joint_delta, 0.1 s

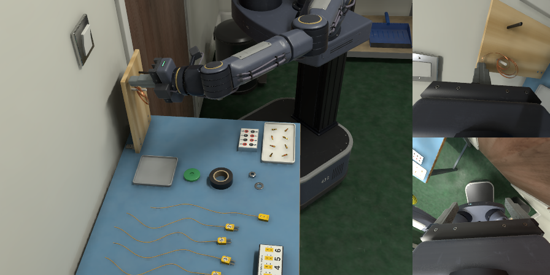R joints -70 22 -41 71 -3 102 29, 374 -49 1225, 0 0 -100, 0 -100 0, 110. L joints 28 75 67 29 -8 59 -158, 783 201 1044, 54 -82 -21, -28 6 -96, 0. Torso joints 496. Camera 1201 1126 1759, -41 -61 -68, -80 60 -5

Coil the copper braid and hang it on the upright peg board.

L500520505483508503493500
